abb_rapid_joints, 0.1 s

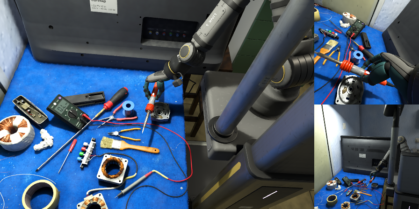R joints -20 39 53 137 -137 17 134, 103 361 86, -34 0 -94, 39 91 -14, 12, tips 9 27 104, 21 50 105, 3 53 106. Torso joints 531. Camera -411 410 813, 55 -7 -83, 2 -99 10
MoveAbsJ [-19.8,39.0,53.3,137.3,-137.2,17.3,134.2], vmax, fine, tool0;
g_MoveTo 12.4;
Set_thumb [9.1,26.8,104.1];
Set_index [21.4,50.4,104.6];
Set_middle [2.8,53.1,105.7];
Set_torso [530.7];

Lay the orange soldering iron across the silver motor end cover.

MoveAbsJ [-15.8,43.9,53.7,140.4,-143.5,18.3,132.0], vmax, fine, tool0;
g_MoveTo 0.2;
Set_thumb [15.8,59.8,87.1];
Set_index [16.9,32.2,95.8];
Set_middle [3.8,39.1,99.5];
